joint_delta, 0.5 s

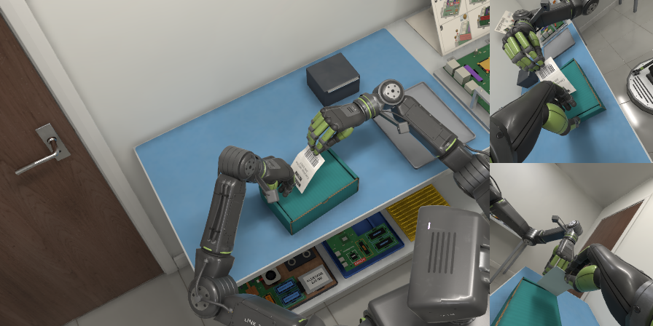R joints 62 15 -35 69 122 -73 -62, 523 37 1042, -10 78 -62, -9 62 78, 0, tips 15 41 124, 21 53 125, 5 52 124, -12 48 121, -27 50 110. L joints 72 38 -43 94 90 -100 -25, 482 167 984, -3 13 -99, -24 96 13, 21, tips 15 -29 124, 21 -65 125, 4 -64 125, -12 -65 122, -27 -67 109. Torso joints 334. Base. Camera -217 365 2231, 55 -11 -83, -38 -92 -13

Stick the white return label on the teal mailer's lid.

R470477523483524500458500t501509497i499494498m500495497r500500500l500500500 L500500500500500500500499t500500501i500500500m500500500r500500500l500500500 B500500500
